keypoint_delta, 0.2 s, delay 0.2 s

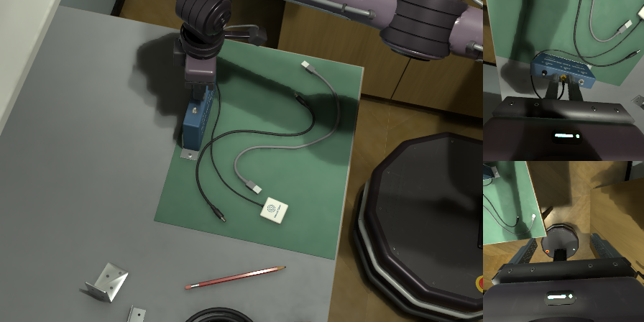R 237 782 907, 0 100 0, 26 0 97, 110. L -16 941 640, -2 100 0, -3 0 -100, 18. Camera 1834, 5 88 47, 100 -6 0

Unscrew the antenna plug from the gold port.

R500500500499500501499500501 L499500501489500498516501502
